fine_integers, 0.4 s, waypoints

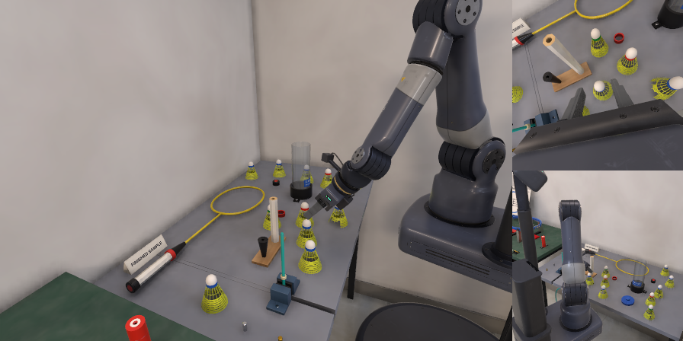R 358 278 119, 64 7 -77, 11 -99 0, 50. Base. Camera -30 882 526, 66 -66 -36, -72 -69 -6
35762,27813,11906,-29158,-1600,-10608,5002,0,0,0

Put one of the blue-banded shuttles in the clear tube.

35799,27827,11599,-29133,-1607,-10622,5002,1,-20,0
